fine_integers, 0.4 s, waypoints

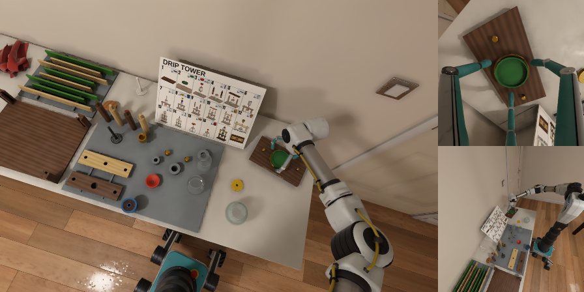R 683 -177 44, 0 1 -100, -50 87 1, 104, tips 0 -58 199, 51 29 200, -50 29 200. Base. Camera 219 24 1001, 38 7 -92, 41 -91 10
68339,-17731,4356,8142,-30330,-144,10351,0,-5775,19913,5054,2917,19963,-5047,2932,19980,0,0,0

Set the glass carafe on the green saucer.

64344,-13469,9945,9327,-29990,-170,10393,0,-5798,19913,5154,2913,19953,-5035,2969,19977,4,0,0
